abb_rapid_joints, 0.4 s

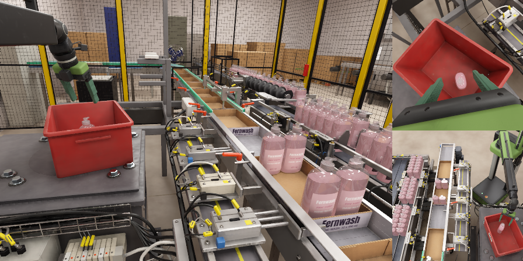R joints -45 361 -9 -70 24, 766 655 208, 35 14 -93, 37 -93 0, 85. Torso joints 846. Camera 265 -194 425, 78 51 -36, 55 -83 3
MoveAbsJ [-44.6,361.0,-8.7,-69.8,24.4], vmax, fine, tool0;
g_MoveTo 85.3;
Set_torso [845.9];

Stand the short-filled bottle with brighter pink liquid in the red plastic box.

Stop;
